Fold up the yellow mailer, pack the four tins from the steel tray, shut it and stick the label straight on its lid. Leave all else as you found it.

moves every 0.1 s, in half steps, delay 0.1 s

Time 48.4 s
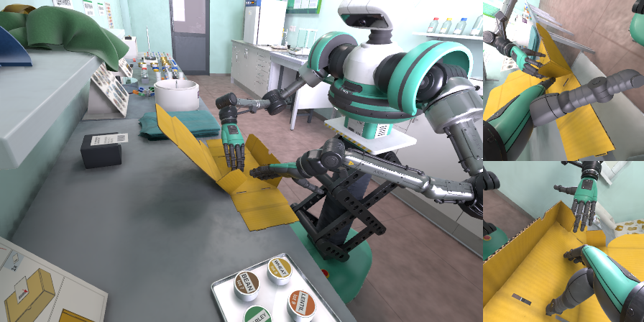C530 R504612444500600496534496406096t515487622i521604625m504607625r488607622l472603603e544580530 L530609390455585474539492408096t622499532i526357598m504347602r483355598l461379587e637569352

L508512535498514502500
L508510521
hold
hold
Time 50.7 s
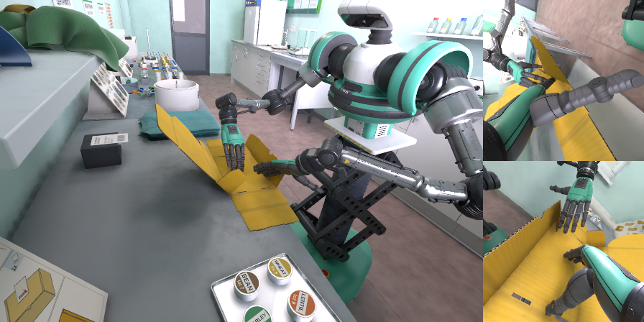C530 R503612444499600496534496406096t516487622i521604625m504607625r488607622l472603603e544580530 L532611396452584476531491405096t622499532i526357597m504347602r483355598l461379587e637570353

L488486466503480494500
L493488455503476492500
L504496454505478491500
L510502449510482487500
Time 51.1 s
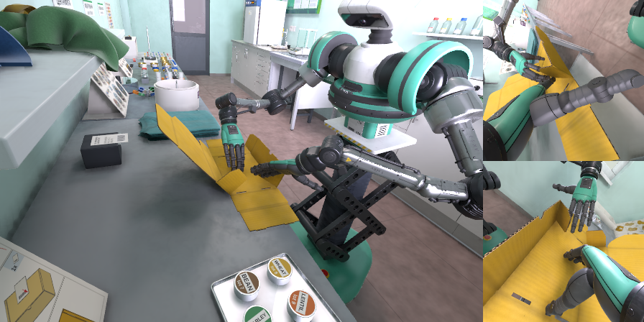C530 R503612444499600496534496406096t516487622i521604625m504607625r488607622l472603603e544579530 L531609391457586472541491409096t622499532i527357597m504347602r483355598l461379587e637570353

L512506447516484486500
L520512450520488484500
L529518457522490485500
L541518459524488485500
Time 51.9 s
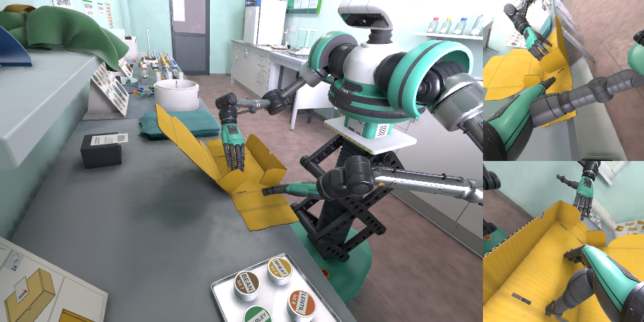C530 R503612444500600496534496406096t516487622i521604625m504607625r488607622l472603603e544580530 L546612373480598490560504420096t622499532i527356597m504347602r483355598l461379587e650559349

L572512491519470492500
L576512501519468494500
L579514510517466496500
L577518513513464495500
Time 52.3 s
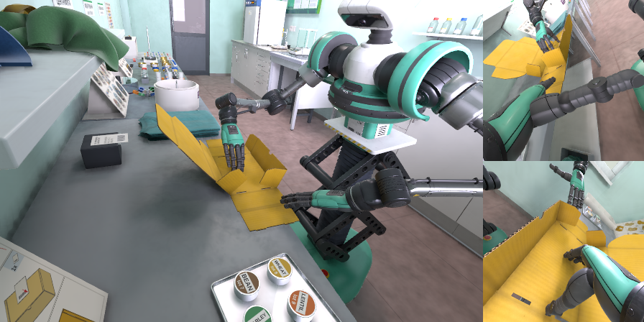C530 R503612444500600496534496406096t516487622i521604625m504606625r488607622l472603603e544580530 L562614371486599501575511435096t622499532i527356597m504347602r483355598l461379587e666558358

L567520514510466497500
L543516509508476497500
L517516506504486498500
L499536506502488500500
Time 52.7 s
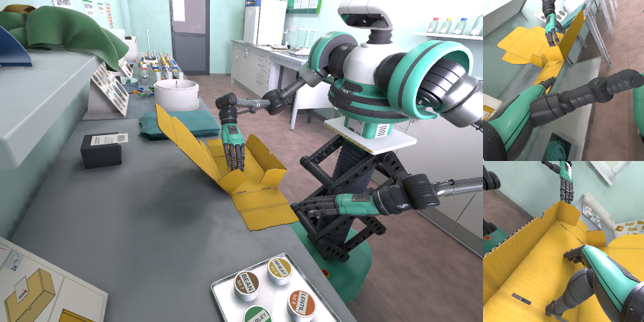C530 R503612444499600496534496406096t516487622i521604625m504607625r488607622l472603603e544580530 L576617374486599507588515454096t622499532i527356597m504347602r483355598l461379587e682559375

L495556507502488502500
L493552505502490502500
L494534503500494500500
L490516501
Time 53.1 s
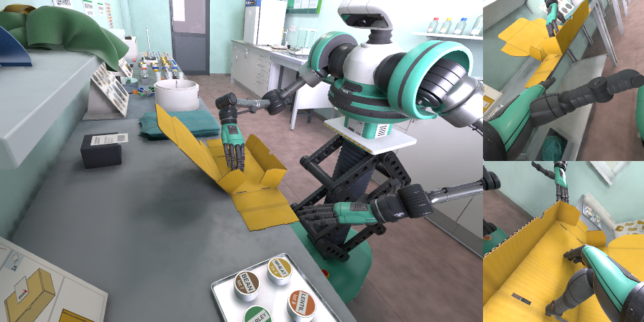C530 R503612444500600496534496406096t516487622i521604625m504606625r488607622l472603603e544580530 L576626376485599507591517462096t622499532i527356597m504347602r483355598l461379587e682562378

L482508496
L463504488
L450502482
L461500485
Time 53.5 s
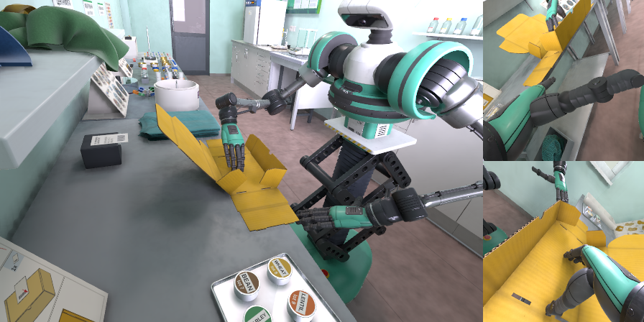C530 R503612444499600496534496406096t516487622i521604625m504607625r488607622l472603603e544580530 L573628375485599506591516463096t622499532i527356597m504347602r483355598l461379587e679564376

L481496494
L494482499
L494466499
L485452494500508500500
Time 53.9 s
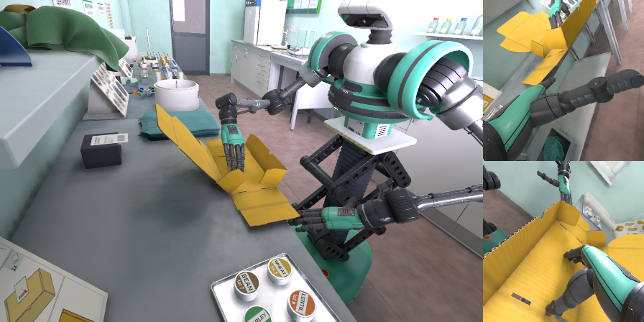C530 R503612444499600496534496406096t516487622i521604625m504606625r488607622l472603603e544580530 L568627373485599506591516463096t622499532i527356597m505347603r483356598l461379587e676566373

L475444489502516500500
L464440484502524500500
L456442483500528500500
L447446488500530500500
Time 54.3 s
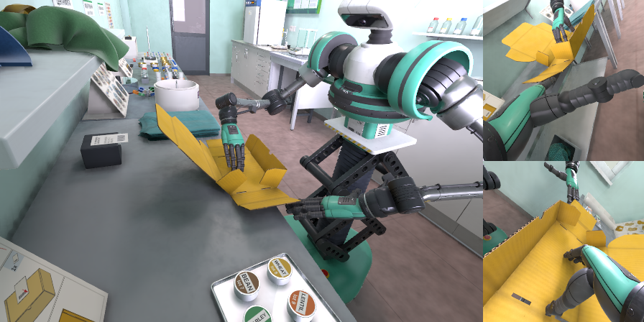C530 R503612444499600496534496406096t516487622i521604625m504606625r488607622l472603603e544580530 L564616371485599508587517454096t622499532i527357598m505347603r483355598l461379587e672564367

L444450495500530500500e432474431
L444456499502532500500e425470435
L443462503502534498500e420470442
L443464505500534500500
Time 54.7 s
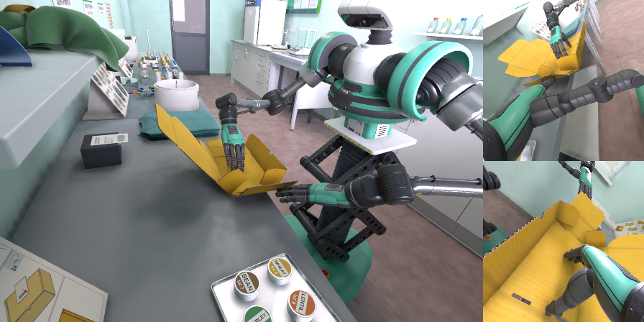C530 R503612444499600496534496406096t516487622i521604625m504606625r488607622l472603603e543580530 L554606370487599511575517436096t622499532i527358599m504347602r483355598l461379587e659559353

L447468506500534500500
L451470508500534500500
L452470510498532500500
L454472515496530498500
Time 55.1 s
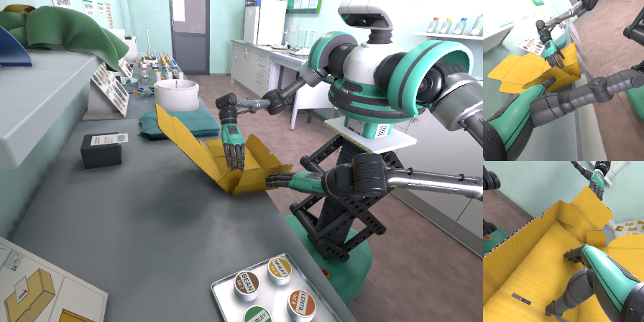C530 R503612444499600496534496406096t516487622i521604625m504606625r488607622l472603603e544579530 L545599371491599513557516419096t622499532i527357597m504348604r483355598l461379587e642557346

L457474521496526498500
L466480528498518498500
L476488533
L479494540
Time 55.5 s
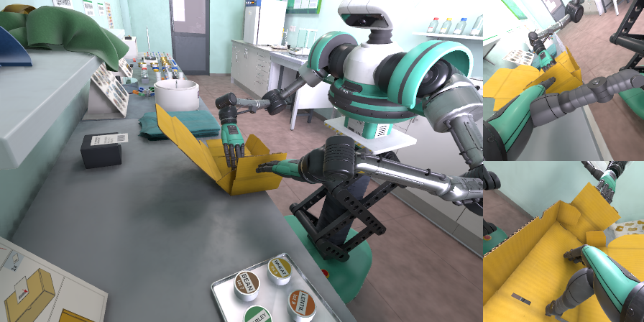C530 R503612444500600496534496406096t516487622i521604625m504606625r488607622l472603603e544579530 L537594375495599512541513410096t622499532i527356597m504348604r483355598l461379587e627561346

L479496544
L484498532
L493502509
L505512472
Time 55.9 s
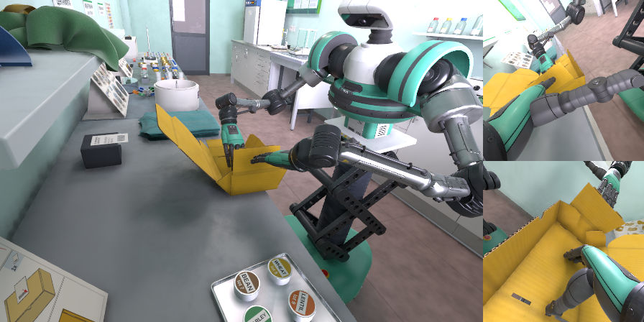C530 R503612444500600496534496406096t516487622i521604625m504606625r488607622l472603603e544579530 L534592383495599512540513409096t622499532i527356597m504348604r483355598l461379587e623564348

L517520442
L526526421
L528524415502500500500
L530520417508496503500
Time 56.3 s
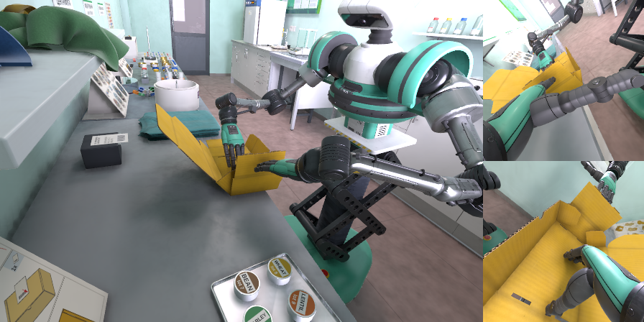C530 R503612444500600496534496406096t516487622i521604625m504606625r488607622l472603603e544579530 L537595374495599513540514410096t622499532i527356597m504347602r483355598l461379587e628562346

L527514425511494505500
L518508454
L504504480502498500500
hold
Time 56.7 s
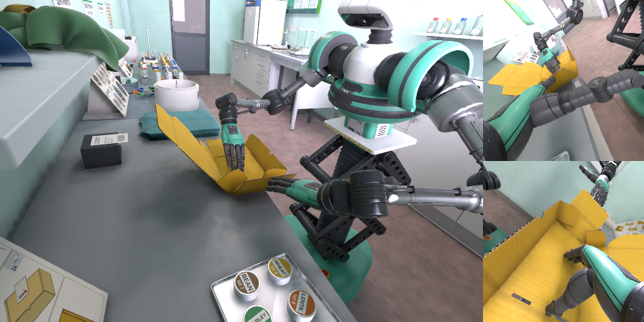C530 R503612444499600496534496406096t516487622i521604625m504606625r488607622l472603603e544580530 L543598360491598518542520412096t622499532i527356597m504347602r483355598l461379587e635559346

hold
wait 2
L494502499
L492504501
hold
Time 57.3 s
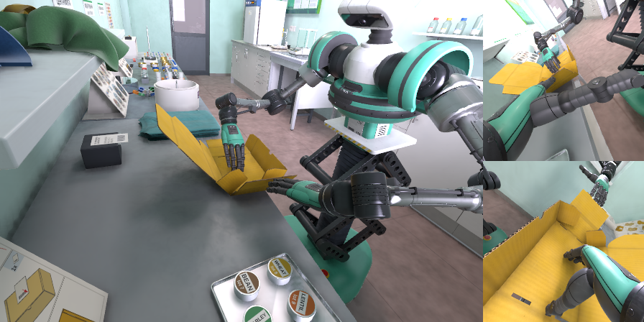C530 R503612444500600496534496406096t516487622i521604625m504606625r488607622l472603603e544579530 L543598359491598518543520412096t622499532i527356597m504347602r483355598l461379587e635559346

hold
hold
hold
R503494504 L505500474504496500500
R503452504 L513500455506494503500
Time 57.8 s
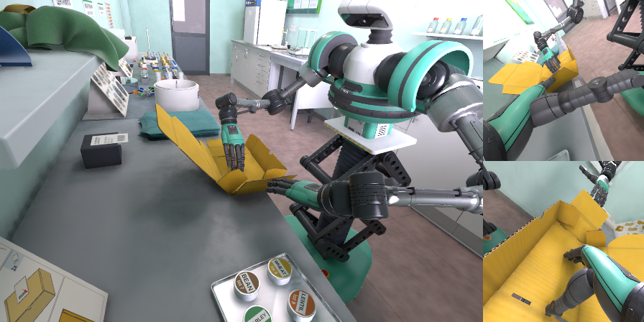C530 R504612444500600496534496406096t515487622i521604625m504607625r488607622l472603603e544579530 L543598359491598518543520412096t622499532i527356597m504347602r483355598l461379587e634560346

R502416500t499502500 L513498461506494503500e515486496
R502408502t502497501m498503499
R501434508m497505498 L504494498504496502500
R493464521500502498500t502497500 L502490504507492505500
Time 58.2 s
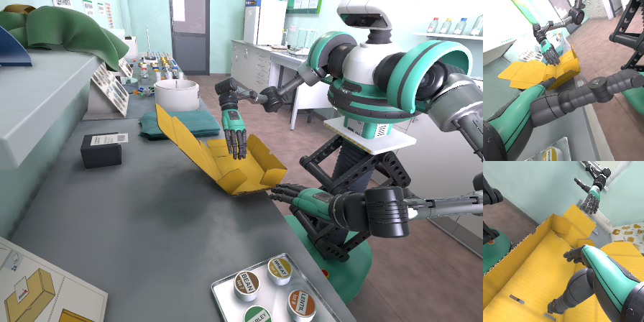C530 R504597445501600497536497407096t514490623i521604625m506603627r488607622l472603603e540576530 L545598353489597521546524414096t622499532i527356597m504347602r483355598l461379587e637558345

R481474560498508498500 L500474516517482510500
R468470601498516498500m500501500 L498462530524472515500
R462470628498520498500 L494468548519466512500
R461476636498520498500 L488482565507462505500
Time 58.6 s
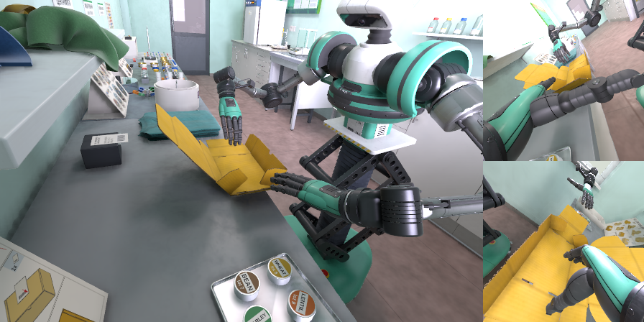C530 R499591459501600496529496404096t515488623i521604625m504606625r488607622l472603603e541574538 L544592357478593531555538426096t622499532i527356597m504347602r483355598l461379587e643558346

R463486639497522496500 L474494596500458500500
R468492633497524496500 L466498619498454498500e532474498
R486500615498524498500 L466498617498458498500
R503506593498520500500 L472498597498466498500
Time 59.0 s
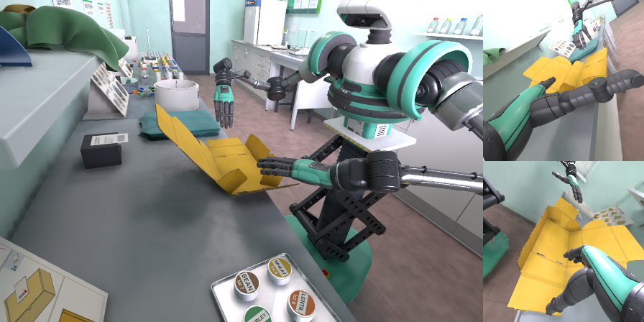C530 R492588486503600493513492401096t515488623i521604625m504606625r488607622l472603603e548569555 L538591377471593523575537446096t622499532i527356597m504347602r483355598l461379587e652556348

R513508578498518500500 L476498582498470500500e470464478
R521512575498518500500e564502540 L476502580497470496500e464534502
R533516580498520500500e577514531 L470506583495466489500e445612536
R541522581498520500500e587520527 L463510586494462485500
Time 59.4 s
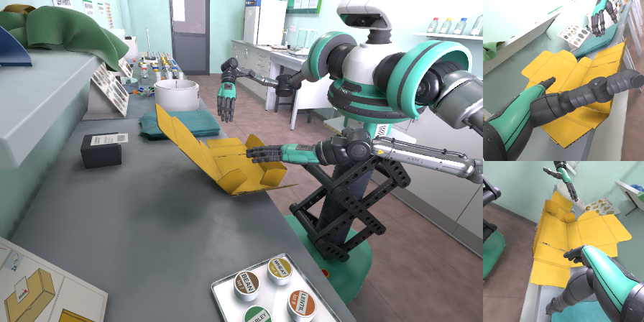C530 R496590503501600490499490400096t515488623i521604625m504606625r488607622l472603603e560567567 L534591394471595514587533463096t622499532i527356597m504347602r483355598l461379587e648551345

R553524581498520500500e600520520 L461508588492460479500
R572532575498522498500e616530506 L461508590493454473500
R587542565498522498500 L465502586494452469500
R597552550498520498500 L479500578498452468500
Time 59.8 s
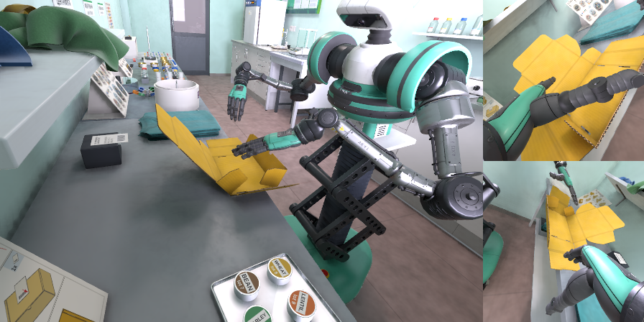C530 R507595518499599488484488402096t515488623i521604625m504606625r488607622l472603603e581572571 L526593411484599504598516490096t622499532i527356597m504347602r483355598l461379587e627578359

R598560536498516500500 L490496563500456468500
R593566527498512500500 L502496553502458468500
R570554519500508498500 L506496537501468476500
R537528509 L504498521499484488500
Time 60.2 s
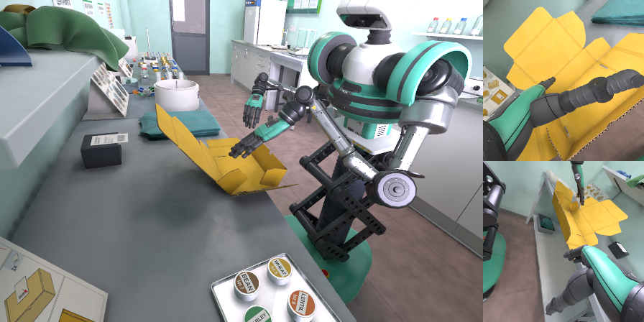C530 R526607526497599486473486405096t515488623i521604625m504606625r488607622l472603603e609577564 L526592424506600503598494521096t622499532i527356597m504347602r483355598l461379587e603587377

hold
hold
R500500498500500500500
R500500500
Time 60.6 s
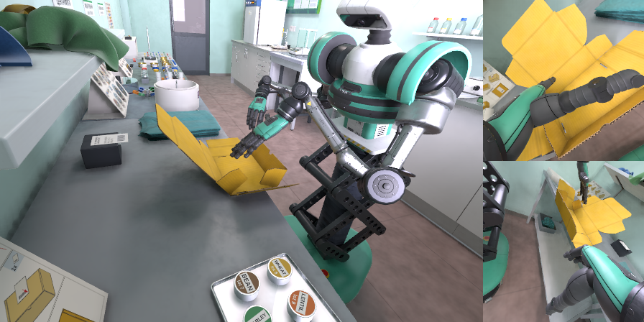C530 R529609526498599487472487405096t515488623i521604625m504606625r488607622l472603603e615577562 L526592425509600502597491524096t622499532i527356597m504347602r483355598l461379587e599587381

hold
hold
L502498498
L504498498
L504498500
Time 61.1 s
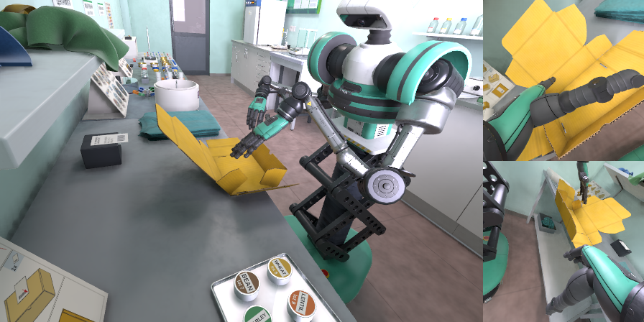C530 R529609527498599487472486405096t515488623i521604625m504606625r488607622l472603603e615577562 L526592425509600502597491524096t622499532i527356597m504347602r483355598l461379587e599587381

hold
hold
hold
Lt499502506i499502502
Lt489511534i498511511m500507507r500502503
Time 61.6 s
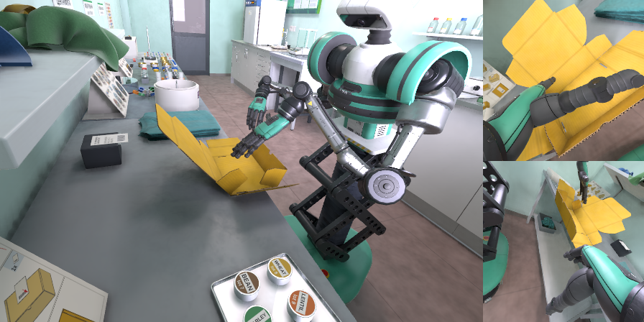C530 R529609527498599487472486405096t515488623i521604625m504606625r488607622l472603603e615577562 L526592425509600502597491524096t622499532i527357597m504347602r483355598l461379587e599587381

Lt467518560i496521518m500520515r502511511l502503504
Lt439515569i495529521m500532518r504526519l505506507
Lt415503554i497521513m500532514r504527517l509513512
Lt430494529i498514507m499522508r503523511l508510509
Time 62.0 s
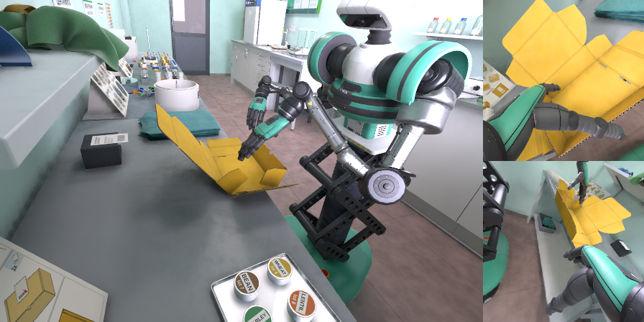C530 R529609527498599487472486405096t515488623i521604625m504606625r488607622l472603603e615577562 L526592425509600502597491524096t574520605i522382619m504374620r486375614l464383593e599587381

Li499508503m500514503r501514505l505505504
Lm500507501l503505503
Lt494499500i500499500l502504503
Rt503501501i500503499
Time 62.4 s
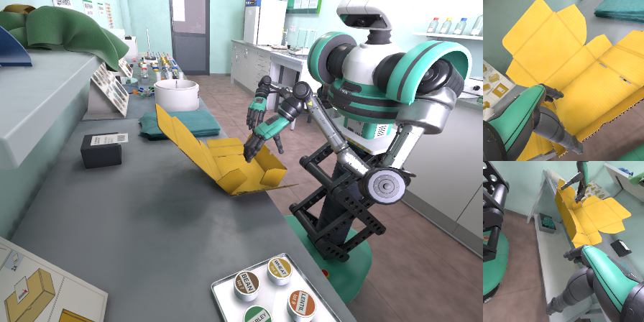C530 R529609527498599487472486405096t515488623i521604625m504606625r488607622l472603603e615577562 L526592425509600502597491524096t518512623i521398625m504393625r487393621l471395602e599587381

Rt530521502i501512495m500507499r500503499 Lt498500500
Rt555551491i503527485m500520495r499512496l497504497
Rt553577470i505531478m500534486r497520491l494509494
Rt517586455i504523481m500532483r495531480l491515488
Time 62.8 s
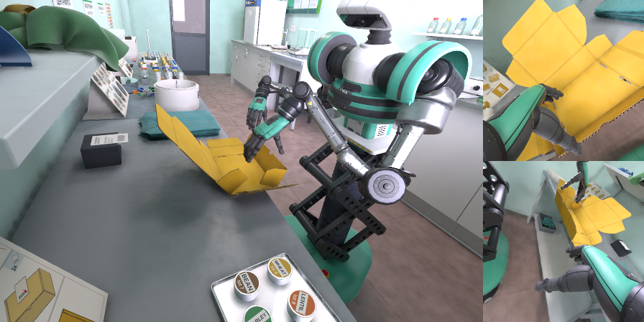C530 R529609527498599487472486405086t562522620i523624615m504622622r487615619l471604602e615577562 L526592425509600502597491524096t515513623i521395625m504393625r487393621l472396602e599587381

Rt488564462i502511489m500520487l491515486
Rt479534480i501506494m500510492
Rt486512494i501506493m500506494r499505494
Rt492505498m500504496
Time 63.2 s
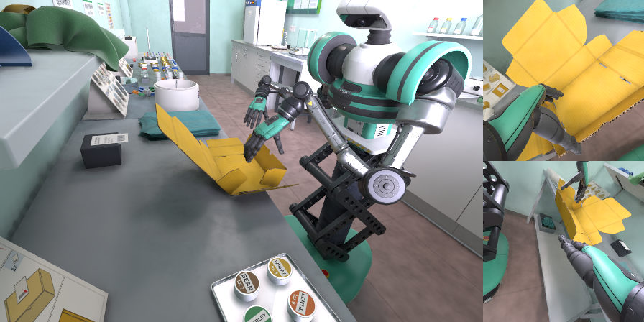C530 R529609527498599486472486405030t562600577i526640602m504650605r483642600l462618591e615577562 L526592425509600502597491524096t515512623i521395625m504393625r487393621l472396602e599587381

Rt522486499i500502497l499504495
Rt527483498l499504495
Rt527484492
Rt524482489
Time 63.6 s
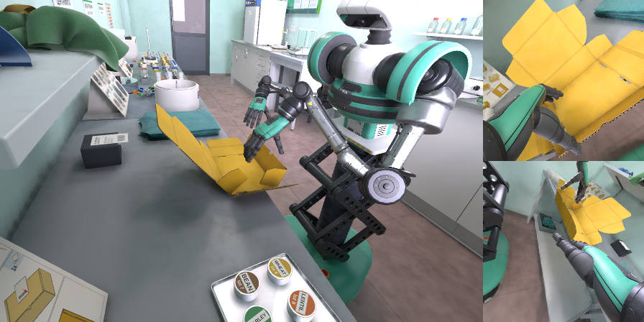C530 R529609527498599486472486405043t581588575i526640601m504653602r482645597l461620589e615577562 L526592425509600502597491524096t515512623i521395625m504393625r487393621l472396602e599587381

Rt521481489
Rt516481492
Rt514479492
Rt513477491
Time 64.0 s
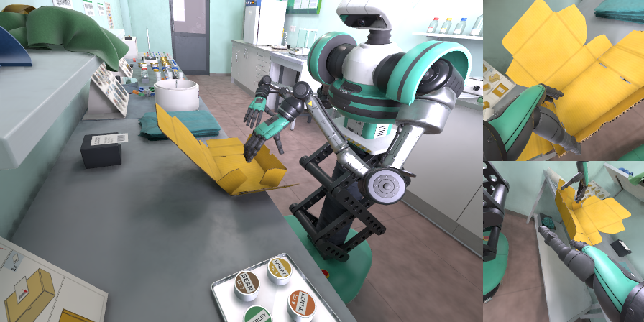C530 R529609527498599486472486405065t605567562i526640602m504653602r482645597l461620589e615577562 L526592425509600502597491524096t515512623i521395625m504393625r487393621l472396602e599587381

Rt512476490
Rt509475489
Rt507474488
Rt504473487
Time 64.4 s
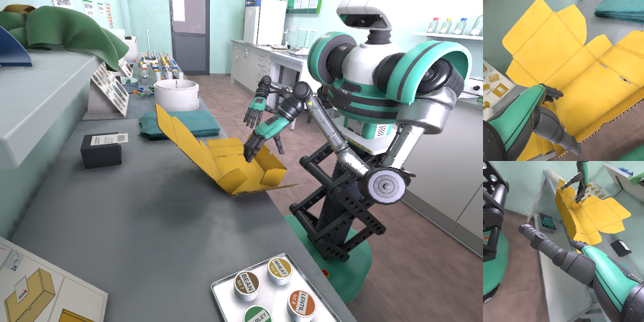C530 R529609527498599486472486405095t620536550i526640602m504653602r482645597l461620589e615577562 L526592425509600502597491524096t515512623i521395625m504393625r487393621l472396602e599587381

Rt501472486
R501506494t499478488 L507502507502496496500
R504520484 L522508519503486488500
R507530475500500502500 L531516528506482483500
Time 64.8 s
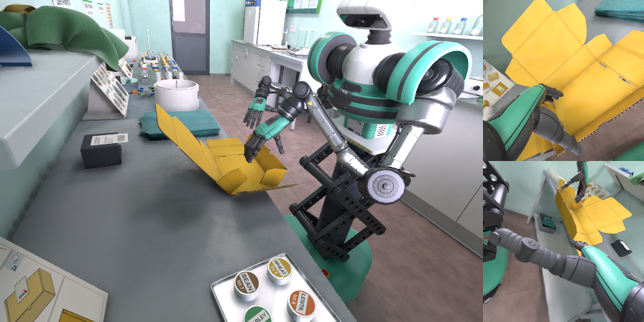C530 R529610526498599486472486405096t622504533i526640602m504653602r482645597l461620588e615577562 L527592426510599503596489526096t515512623i521395625m504393625r487393621l472396602e599587381

R508534469t500498499 L527524523506486481500e496504518
R505532462500500504500 L516538514506492481500e498498500
R503526456 L506554503507498479500e507500495
R502520454 L494558497507500479500e508504501
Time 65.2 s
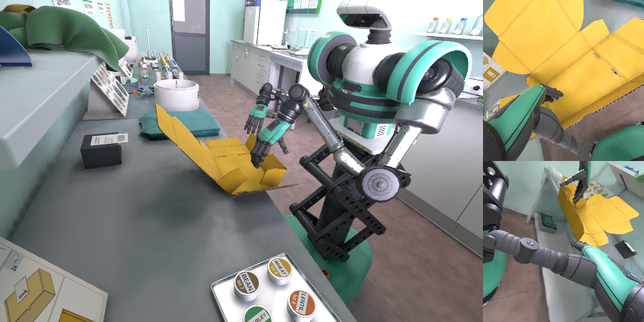C530 R530616519496599486472486405096t622501532i526640602m504653602r482645597l461621588e617579559 L533599430523597509591475534096t515512623i521395625m504393625r487393621l472396602e598588385

R497514455500500500500 L483546492506500483500
R498508466 L479528493505500489500
R498502482 L487512494
hold
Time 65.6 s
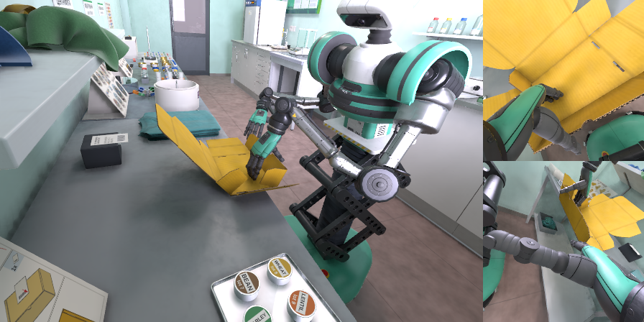C530 R530619511496599487473486405096t622501532i526640602m504653602r482645597l461621588e616580557 L530607429534593513587464532096t515513623i521395625m504395625r487393621l472396602e598589386

R500500498
hold
L500504500m500497499
L500512500
L500516500m500496500
